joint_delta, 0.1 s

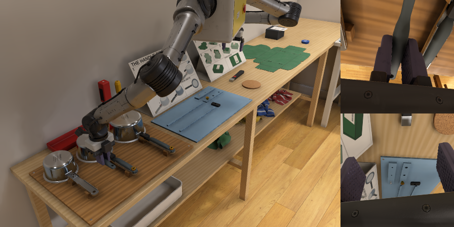R joints -67 18 46 133 57 -84 -105, 29 -464 182, 1 14 -99, -100 6 0, 94. L joints -22 74 -14 89 72 -54 -16, 284 604 89, 0 0 -100, -33 -94 0, 16. Torso joints 591. Base. Camera -350 1415 865, 34 -79 -51, -93 -37 -4

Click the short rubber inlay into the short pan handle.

L586466487377533465375498
